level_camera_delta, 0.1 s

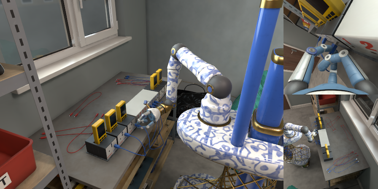R -45 688 938, -81 17 -56, 6 97 22, 12, tips 0 -4 142, -18 -10 95, -4 17 146. Base. Camera 1501, -2 47 88, 100 4 0

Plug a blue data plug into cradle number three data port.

R496500502502499502501t500517488i500500500m509474489 B500500500
